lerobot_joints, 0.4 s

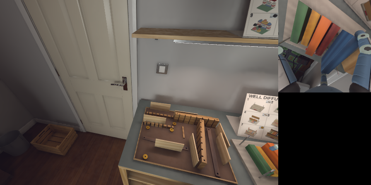R joints 44 54 50 4 72 40, 478 -466 998, 0 0 -100, 9 -100 0, 142, tips 0 -112 126, 80 42 142, -81 42 141. Torso joints 307. Base. Camera 55 229 1574, 78 18 -60, 22 -98 0
{"j1.pos": 44.2, "j2.pos": 54.0, "j3.pos": 50.2, "j4.pos": 4.2, "j5.pos": 71.9, "j6.pos": 39.6, "grip.pos": 100, "thumb_x.pos": 0.0, "thumb_y.pos": -111.9, "thumb_z.pos": 126.1, "index_x.pos": 79.7, "index_y.pos": 42.2, "index_z.pos": 141.7, "middle_x.pos": -81.2, "middle_y.pos": 42.4, "middle_z.pos": 141.3, "t1.pos": 306.8, "forward.pos": 0.0, "left.pos": 0.0, "turn_left.pos": 0.0}

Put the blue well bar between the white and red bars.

{"j1.pos": 43.9, "j2.pos": 54.5, "j3.pos": 50.8, "j4.pos": 3.5, "j5.pos": 70.6, "j6.pos": 40.0, "grip.pos": 100, "thumb_x.pos": 0.0, "thumb_y.pos": -111.1, "thumb_z.pos": 126.0, "index_x.pos": 60.6, "index_y.pos": 39.1, "index_z.pos": 148.6, "middle_x.pos": -62.8, "middle_y.pos": 39.4, "middle_z.pos": 148.5, "t1.pos": 306.8, "forward.pos": 0.0, "left.pos": 0.0, "turn_left.pos": 0.0}
